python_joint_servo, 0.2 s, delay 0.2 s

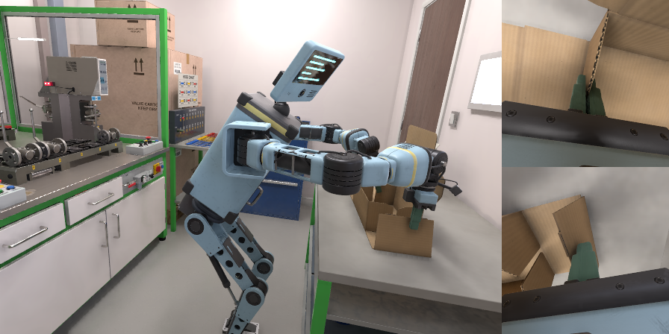R joints 121 40 -86 79 90 -95 37, 599 -276 98, -1 0 -100, 3 -100 0, 0. L joints 117 34 -88 102 68 -83 70, 580 144 71, 36 1 -93, 2 -100 0, 2. Torso joints 365. Base. Camera 252 -1210 485, -18 95 -26, 98 21 6
right.servo_j([2.113, 0.701, -1.509, 1.378, 1.572, -1.654, 0.651])
right.gripper.move(0.000)
left.servo_j([2.037, 0.602, -1.530, 1.783, 1.186, -1.457, 1.218])
left.gripper.move(0.002)
torso.move(0.365)
base.move(0.000, 0.000, 0.000)

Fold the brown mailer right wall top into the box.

right.servo_j([2.037, 0.714, -1.519, 1.371, 1.528, -1.585, 0.629])
left.servo_j([2.034, 0.573, -1.511, 1.686, 1.285, -1.478, 1.138])
left.gripper.move(0.000)
